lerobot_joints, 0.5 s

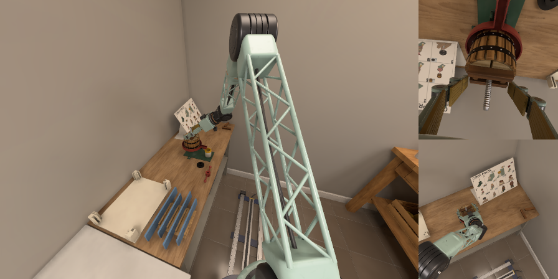R joints 14 46 102 -94 -45 42, 964 10 1017, 50 60 -62, -77 63 -1, 108. Torso joints 155. Base. Head -20 36. Camera 62 180 1601, 76 -28 -58, -34 -94 0
{"j1.pos": 14.1, "j2.pos": 46.1, "j3.pos": 101.6, "j4.pos": -94.0, "j5.pos": -44.9, "j6.pos": 42.5, "grip.pos": 61, "t1.pos": 155.2, "forward.pos": 0.0, "left.pos": 0.0, "turn_left.pos": 0.0, "pan.pos": -20.1, "tilt.pos": 35.6}

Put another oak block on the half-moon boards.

{"j1.pos": 17.8, "j2.pos": 41.9, "j3.pos": 104.4, "j4.pos": -94.3, "j5.pos": -42.6, "j6.pos": 45.9, "grip.pos": 38, "t1.pos": 155.2, "forward.pos": -0.1, "left.pos": 0.0, "turn_left.pos": 0.0, "pan.pos": -20.1, "tilt.pos": 35.6}
